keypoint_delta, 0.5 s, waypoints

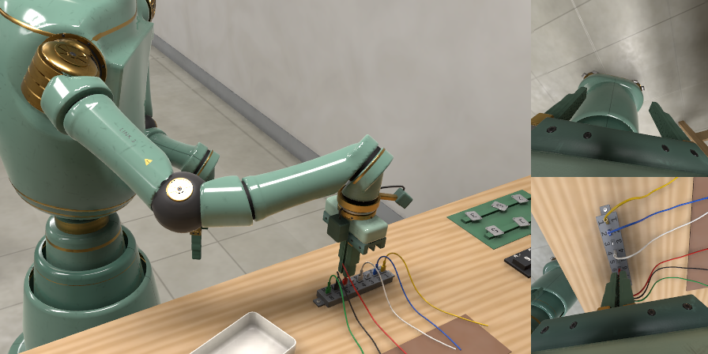R 178 676 845, -1 100 0, 52 0 -85, 3. L -110 885 1193, 0 100 0, -6 0 -100, 110. Camera 1555, 3 51 86, 100 -5 0

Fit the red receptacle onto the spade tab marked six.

R500513500497499503502499495 L500500500
